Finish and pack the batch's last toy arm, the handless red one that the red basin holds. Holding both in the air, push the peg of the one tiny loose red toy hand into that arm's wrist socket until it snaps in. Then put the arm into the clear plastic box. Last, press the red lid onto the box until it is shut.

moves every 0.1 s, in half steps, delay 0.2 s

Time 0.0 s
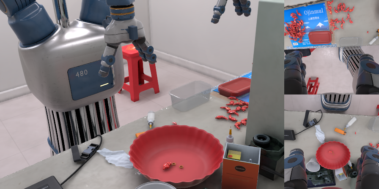C526 R485567437500600500580500559114t500428616i515570617m485570617e421476458 L569555505500600500420500440115t500572616i515429617m485429617e514468549

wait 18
L497500499i500501500m500501500
R501504497500508500500t500505500i500494500m500494500 L492506496500498500500t500495500i500506500m500506500
R503510493500516500500t500511500i500488500m500488500 L483514489500496500500t500488500i500512500m500512500
R506516487500524500500t500511500 L473524484500496500500i500512500m500512500
R508520483500532500500t500510499i500490499m500490499 L465532480500494500500t500489499i500511499m500511499
R510524482500534500500t500510499i500490499m500490499 L463534476500492500500t500490499i500511499m500511499
R510524482499534498500t500511500i500489500m500489500 L463534476500492500500t500489500i500511500m500511500
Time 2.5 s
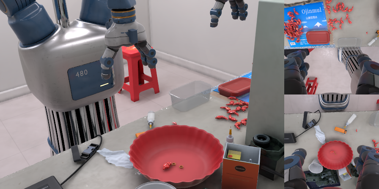C526 R486570435500600500587500550101t500437617i515561618m485561618e423477458 L566558503500600500421500439101t500563617i515439618m485439618e513468547

R508524483500534500500t500511499i500488498m500488498 L461534478500492500500t500488499i500512498m500512498
R508522483500534500500t500512497i500488496m500488496 L461534478500494500500t500488497i500512496m500512496
R508522483500534500500t500512495i500488494m500488494 L462532475500494500500t500488495i500512494m500512494
R508522483500534500500t500513492i500487493m500487493 L463532476500492500500t500487492i500513493m500513493
R508524483500534500500t500512494i500487495m500487495 L461534478499492498500t500488494i500512495m500512495
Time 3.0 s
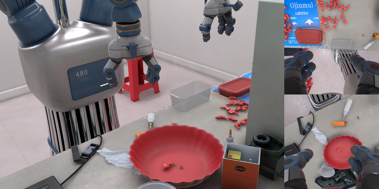C526 R489576430500600500598500518072t500451615i515546616m485546616e428483457 L555568496500600500426500433071t500548615i515455616m485455616e512469542

R508524483499534498500t500511496i500488497m500488497 L463534476499494498500t500489496i500512497m500512497
R508522483497534499500t500511498i500489499m500489499 L463534476500494500500t500489498i500511499m500511499
R508522483500534500500t500511499i500494499m500494499 L461532478498492501500t500489499i500512499m500512499
R510522482500534500500t500506500i500494500m500494500 L461534477498492501500t500490500i500509500m500509500
R508524483500536500500t500505500i500495500m500495500 L463534476500492500500t500496498i500503498m500503498
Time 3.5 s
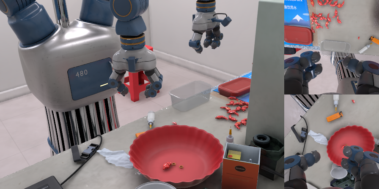C526 R491583425500600500599500485040t500467608i515530610m485530610e433489456 L545577489500600500430501428039t500532608i515471610m485471610e510471534

R508524483500534500500t500502499i500497499m500497499 L463534476500494500500t500499500i500502500m500502500
R508524483499534498500t500502500i500498500m500498500 L463532476500494500500t500497500i500502500m500502500
R507522481497534499500t500503499i500498499m500498499 L461532477500492500500t500494498i500505499m500505499
R508522483500534500500t500506497i500496498m500496498 L461534478500492500500t500499500i500501500m500501500
R508522483500534500500t500501500i500499500m500499500 L463534476500494500500t500499500i500501500m500501500
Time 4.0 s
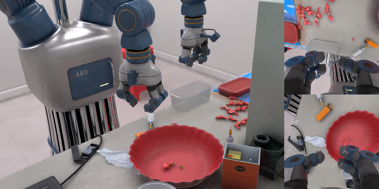C526 R493590420500600500588500453026t500475608i515524609m485524609e437496456 L535587482500600500436500423024t500524607i515478609m485478609e507474525

R508524483500534500500 L463534476500494500500t500495498i500504498m500504498
R510524482500534500500 L461534477499492498500t500499501i500501501m500501501
R508524483500534500500 L461534478500492500500t500498499i500502499m500502499
R508522483499534498500 L461532478500492500500t500496498i500504498m500504498
R508522483499534498500 L464532478498494501500t500501501i500500501m500500501
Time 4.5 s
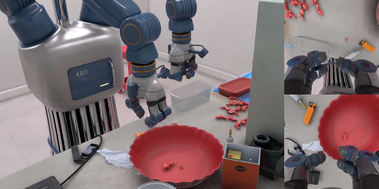C526 R496597414500600500568500426022t500477607i515522609m485522609e442505455 L524597476500600500441500419015t500519606i515482608m485482608e503480515

R506520484500530500500 L468528480498494501500i500499501m500499501e490520478
R507516488500526500500 L472524483500494500500e490518481
R504512492498518501500 L480518487
R503508493498512501500 L486512493499498498500
R502504496500506500500 L492506495
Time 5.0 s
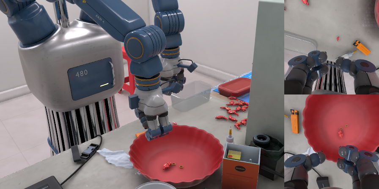C526 R498603410500600501542500409023t500477608i515522609m485522609e445515455 L515606470500600500447500415015t500520607i515482609m485482609e499486507

hold
hold
hold
hold
R508510495492502495500 L505510492500498500500
R517524486482502490500 L510522482500496500500
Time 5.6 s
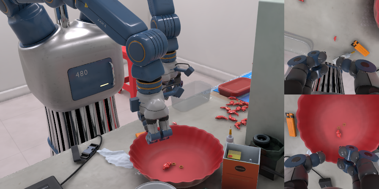C526 R499604409500600500537500407023t500477608i515522609m485522609e445518455 L513607468500600500448500415016t500520608i515482609m485482609e497487506

R524544482476502489500 L512540478500496500500
R524556482478502488500 L510552479500496500500
R514556488486502493500 L506552487
R504552495 L501546497
R500542500 L498536501
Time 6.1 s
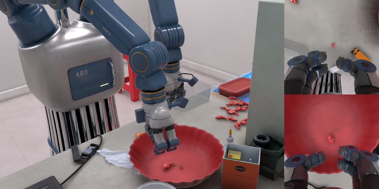C526 R504613406507599485535484408023t500477608i515522609m485522609e448521457 L515616464500600500450500413016t500520608i515482609m485482609e499496501

R500528500 L500526500
R500514500 L500514500
hold
hold
hold
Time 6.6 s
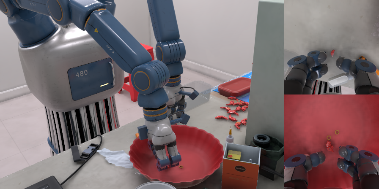C526 R504623405508598483534481408023t500477608i515522609m485522609e449531458 L516625463500600500450500413016t500520608i515482609m485482609e499504499

hold
R501506502 L499506503500504500500
R501512502 L499512503500508500500
R500512500 L501514502500506500500
R500510500 L500512500
R498510501 L498510501
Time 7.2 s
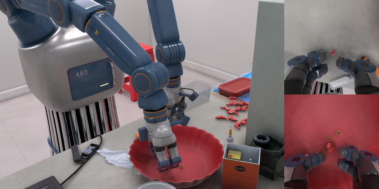C526 R504625405508598483534481408023t500477608i515522609m485522609e449533458 L516626464500600500448500415016t500520608i515482609m485482609e500505499

R498508501t500502500i500498500m500498500 L498506501t500498500i500502500m500502500
Rt500504500i500495500m500495500 L500504500t500495500i500505500m500505500
R499506498t500504501
R499506498t500504501i500495500m500495500 Lt500496500i500505500m500505500
R500506500t500503501i500495500m500495500 L501502502t500496501i500506503m500506503
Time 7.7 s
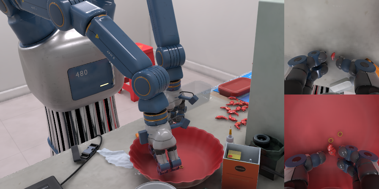C526 R504626405508598483534481408020t500478607i515521609m485521609e449535458 L516629464500600500447500415014t500519607i515483609m485483609e500507498

Rt500503501i500495500m500495500 Lt500496500i500506502m500506502
Rt500503501i500495500m500495500 L500504500t500496501i500507501m500507501
Rt500503501i500494502m500494502 Lt500495500
Rt500503501i500494502m500494502 Li500502500m500502500
Rt500498501i500500499m500493501 Lt500499499
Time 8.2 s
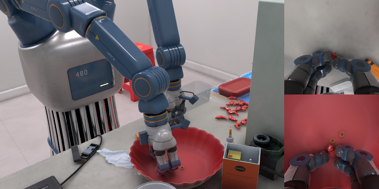C526 R504627405508598483534481408007t500485607i515515610m485515610e448536458 L516629464500600500447500415000t500513608i515490611m485490611e500507498

Rt500498501 L498504501t500500498i500500499m500500499
R498502501t500501499i499497498m500499498 L498500501t500498498i500502499m500502499
R498496501t500502499m500500498 L500494500
R498488501 L500486500
R499478503t500503499i500496498m500500499 L498478501t500498499i500502499m500502499
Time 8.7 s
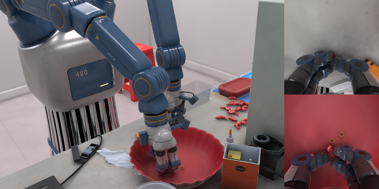C526 R504627405508598483534481408002t500486607i516514610m485508611e448536458 L516629464500600500447500415000t500510606i515493610m485493610e500507498

R500468500i500495497 L498470501t500497498i499503498
R500462500t500503498m500499499 L500462500
R500452500t500503498i499495497m500498499 L500452500i499502499
R499444503t500504497i499494497 L498446501t500498499i499501500m500501500
R498442501m500498499 L498444501e501458521
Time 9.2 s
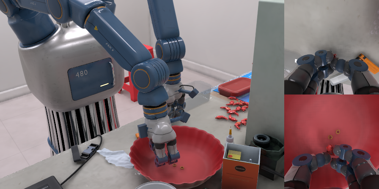C526 R504620405508598483534481408000t500487607i516512611m485508609e449528458 L516622464500600500447500415000t500509607i516494610m485495610e499501500

R500446500 L500446500e503460522
R500454500i498493496m500499500 L501454502e497466517
R498464501 L498464501m500501499
R498480501t500502499 L500480500
Ri498493495 L500494500
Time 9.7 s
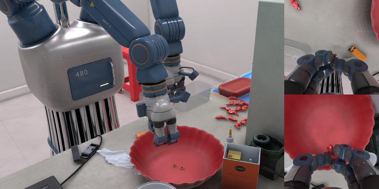C526 R504606405508598483534481408000t500489606i517512612m485506608e448515458 L516608464500600500447500415000t500509607i516495610m485495610e498490505

hold
Ri498492495
L498500501498502501500
R499496510506504498500 L500498500490508499500
R499494524513508498500 L502496499481516496500
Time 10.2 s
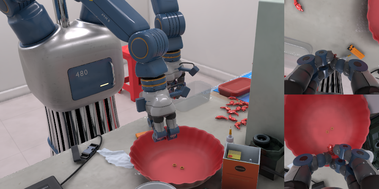C526 R504604405508598483534481408000t500489606i517512612m485506609e447513458 L516605464500600500447500415000t500509607i516495610m485495610e498488505

R498492537521512499500 L502496496468526492500
R496490545525518498500 L504494495458532491500
R497488550528520499500 L506494494456536491500
R498490552528520499500 L507496496456536491500
R500490550527518497500i497492494m500499500 L505496497456536491500
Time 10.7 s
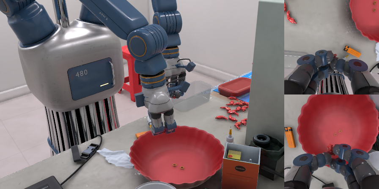C526 R504602412509600496525494403000t500488606i517511613m485506609e446511457 L516605463503597477432485428000t500509607i516495610m485495610e503484512

R497490550527518497500 L506494494454536492500
R498490552529520497500 L506494494454536492500e574542562
R498490549529520497500 L507494496454536492500
R497490550528518499500 L504496495454538492500
R497490550528518499500 L506496494456536491500
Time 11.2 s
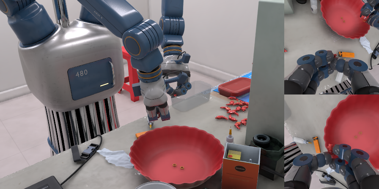C526 R503599426512597521506520402000t500488606i517511613m485505609e442508455 L518603461497579439411470467000t500509607i516495610m485495610e521490527

R498488552528520496500 L507496493455536489500e544570545
R497490550528520496500 L506498494454536492500e532568531
R494492549528518499500 L504498495454536492500
R497490550528518499500t500502499i497491493 L507498496456538491500
R498490552529520497500 L507498496456538491500
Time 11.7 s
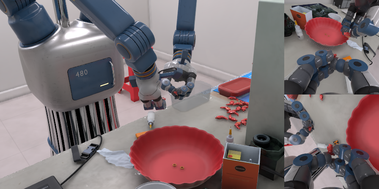C526 R503597440521588543489545412000t500488606i517511613m485505609e437505452 L520602459476548415404475512000t500509607i516495610m485495610e535508541

R497490550527518497500 L506496494456536491500
R497490543524516496500 L505496492456536491500
R498492537521514499500 L503496493457534492500
R497496528516510499500 L495496496465528494500
R499496520512508500500 L484492498475522495500
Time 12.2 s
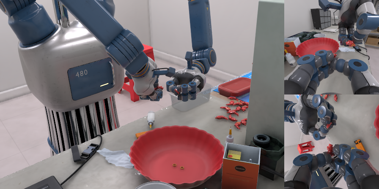C526 R502594454531574559477566429000t500488606i517511613m485505609e432504448 L521601457448514416415498552000t500509607i516495610m485495610e537526540

L474488500485512495500
R499498503502500499500 L468488502494502499500
Rt500501500i496490493 L472490504i499501499
L479492504
L489496502
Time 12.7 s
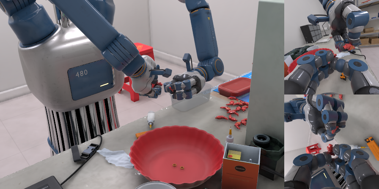C526 R502594458535569564473572437000t500488606i516511613m485505609e430504447 L517599457435500424425513564000t500509607i516495610m485495610e536534536

R498500501
hold
hold
L498500501504498502500
L498502504506494506500
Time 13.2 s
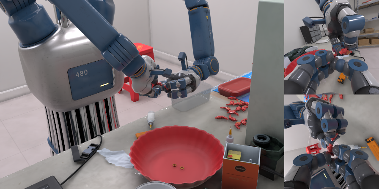C526 R501594458535569564473573437000t500488607i515511613m485505609e430504446 L514598457435500424424513564000t500509607i516495610m485495610e536532537

L496502505510490508500
L498502504511490510500
L498500504509492506500
L498502504506494506500
L498500504502496503500
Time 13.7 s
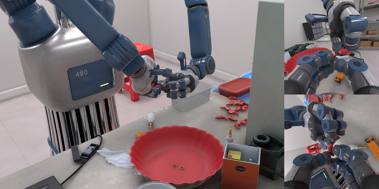C526 R501594458535569564473573437000t500488607i515511613m485505609e430504446 L513599458440502420420504560000t500509607i516495610m485495610e537530538

L497498502
hold
L498498501
hold
hold
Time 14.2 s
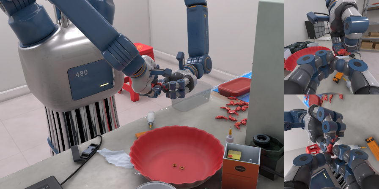C526 R501594458535569564473573437000t500488607i515511613m485505609e430504446 L513599459443503418418501557000t500509607i516495610m485495610e537530539

L497498502502496499500
L495498503503492498500
Ri498490492 L495498503
hold
hold
L498500501
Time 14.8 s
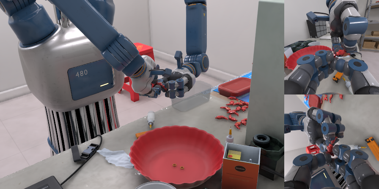C526 R501594458535569564473573437000t500488607i515511613m485505609e430504446 L512599459446504416416501554000t500509607i516495610m485495610e537528541

L498500504
hold
L501498502
L501498502
L501498502
hold
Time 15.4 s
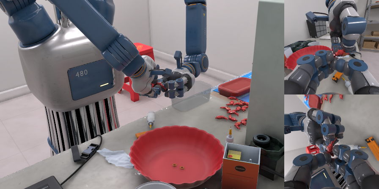C526 R501594458535569564473573437000t500488607i515511613m485505609e430504446 L512599459446504416416501554000t500509607i516494610m485495610e538528541

L500496500
hold
L499498498
hold
L497500499
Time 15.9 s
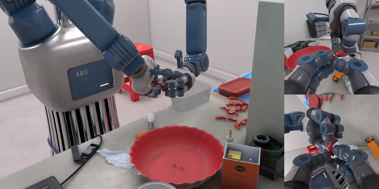C526 R501594458535569564473573437000t500487607i515511613m485505609e430504446 L512598459446504416416501554000t500509607i516494610m485495610e538527541

Le503502505
L498500501
hold
L498500501
L499500503
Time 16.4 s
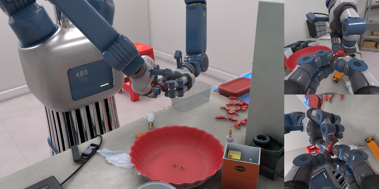C526 R501594458535569564473573437000t500487607i515511613m485505609e429504446 L512598459446504416416501554000t500509607i516494610m485495610e538528541

hold
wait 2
L500498500
hold
L500498500
hold
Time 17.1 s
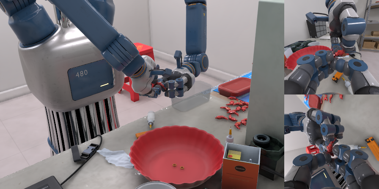C526 R501594458535569564473573437000t500487607i515511613m485505609e429504446 L512599459446504416416501554000t500509607i516494610m485495610e538528542

hold
L499500498
Ri499490492
L498500501
L498498504
hold
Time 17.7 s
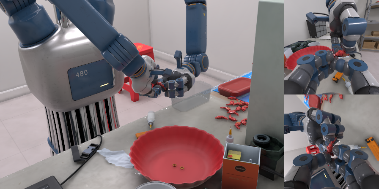C526 R501594458535569564473573437000t500487607i515511613m485505609e429504446 L512599459446504416416501554000t500509607i516494610m485495610e538528541

L497498502
hold
hold
L500500500
L502502499
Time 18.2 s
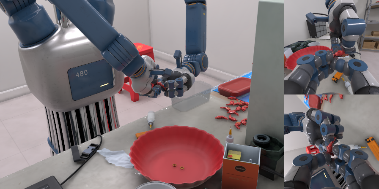C526 R501594458535569564473573437000t500487608i516510613m485505609e429504446 L512598460446504416416501554000t500508607i516494610m485495610e538528542

L502500499t500498499
L503500501
hold
hold
hold
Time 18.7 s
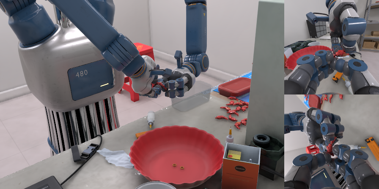C526 R501594458535569564473573437000t500487608i516510613m485505609e430504447 L512599459446504416416501555000t500508607i516494610m485495610e538528541

L500498500501502502500
L500496500
L497496499
hold
L498500501
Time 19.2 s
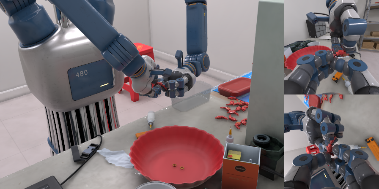C526 R501594458535569564473573437000t500487608i516510613m485505609e429504446 L512598459445504417417500555000t500508607i516494610m485495610e538528541

L499500503
hold
L501498504
hold
hold
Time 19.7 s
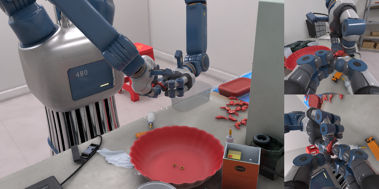C526 R501594458535569564473573437000t500487608i516510613m485505609e429504446 L512598460445504417417500555000t500508607i516494610m485495610e538528541

L500498500
hold
L499498498
hold
hold
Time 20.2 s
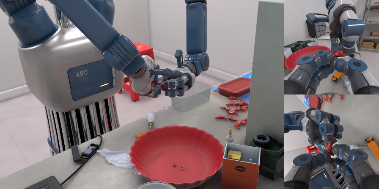C526 R501594458535569564473573437000t500487608i516510613m485505609e430504447 L512598460445504417417500555000t500508607i516494610m485495610e538527541

L498500501
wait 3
L499500503
hold
hold
L500498500
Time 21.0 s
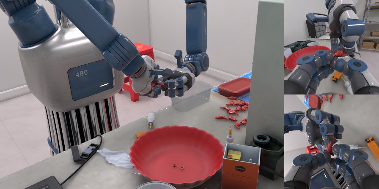C526 R501594458535569564473573437000t500487608i516510613m485505609e429504446 L512598460445504417417500555000t500508607i516494610m485495610e538527541

hold
hold
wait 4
L498498501
L497498502
hold
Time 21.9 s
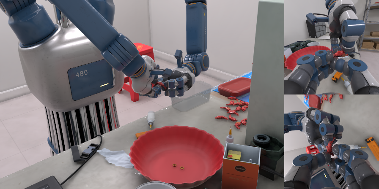C526 R501594458535569564473573437000t500487608i516510613m485505609e429504446 L512598460445504417417500555000t500508607i516494610m485495610e538527541

Ri498493495m500501502
Rt500501499i498495496m500502502
Ri498495497
hold
hold
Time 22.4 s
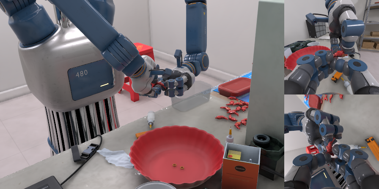C526 R501594458535569564473573437000t500487608i516510613m485506610e429504446 L512598460445504417417500555000t500508607i516494610m485495610e538527541

L497498502
hold
Rt500502499i498495496 L497498502
hold
Rt500503498i498494495m500499499
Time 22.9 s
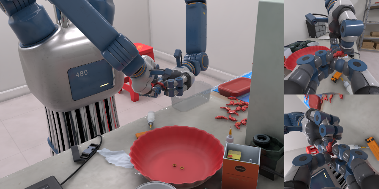C526 R501594458535569564473573437000t500487608i516510613m485507610e429504446 L511598460445504417417500555000t500508607i516494610m485495610e538527541

hold
Rt500504498i498493495m500498499
Ri498492494 L500500500
hold
Rt500503498i498493494 L500500500
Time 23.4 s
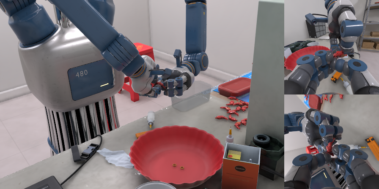C526 R501594458535569564473573437000t500487608i516510613m485506610e429504446 L511598460445504417417500555000t500508607i516494610m485495610e538527542

Rt500501499i498494495m500501501
Ri499495496m500502501
hold
hold
hold
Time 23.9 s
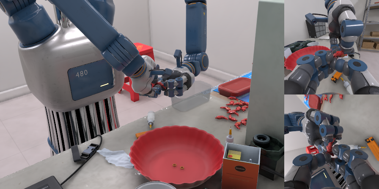C526 R501594458535569564473573437000t500487608i516510613m485506610e429504446 L511598460445504417417500555000t500508607i516494610m485495610e538527541

hold
Lt500501500i499499500m500498500
Lt500506501i499493501m500493500
Lt500509501i499491500m500491499
Lt500509501i500489501m500490500
Li500493499
Lm500495500
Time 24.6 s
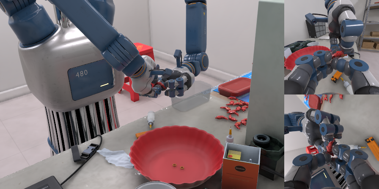C526 R501594458535569564473573437000t500487608i516510613m485507610e429504446 L511598460445504417417500555000t500512608i515490610m485491609e538527541

hold
Lt500502500m500499500
hold
hold
hold
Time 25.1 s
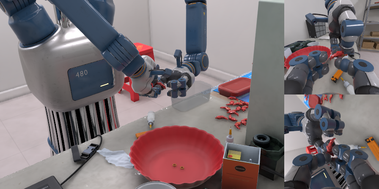C526 R501594458535569564473573437000t500487607i516510613m485507610e429504446 L511598460445504417417500555011t500517608i515484609m485484609e538527541

L499500503t500502501m500499500
L502500506
L507502510
L510504515t500499500
L513502520t500499500
L518500524t500502500i500497500m500497500
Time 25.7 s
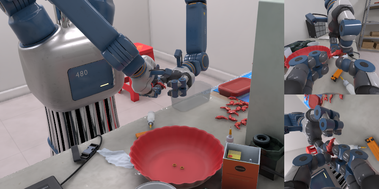C526 R501594458535569564473573437000t500487607i516510613m485507610e429504446 L512598461445504417417500555014t500519608i515483609m485483609e538527542

L525494531t500508500i500491500m500492500
L535490539t500514500i500486500m500486500
L552484554t500517502i500484502m500484502
L567482566t500520505i500480505m500480505e509480542
L571486568507502493500t500519507i500479508m500479508e507476541
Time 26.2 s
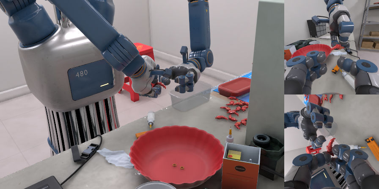C526 R501594458535569564473573437000t500487607i516510613m485507610e429504446 L518597469445504417417500555024t500524608i515478609m485478609e539525546

R502500503498502501500 L570494564516506485500t500520506i500478507m500478507
R512502514494506506500 L569502555527508472500t500521504i500479504m500479504
R524502525488510510500 L567508547538510463500t500520501i500479501m500479501
R536506541480514518500 L566512545544512457500t500516501i500484500m500484500
R546510556475518524500 L566512543545512456500
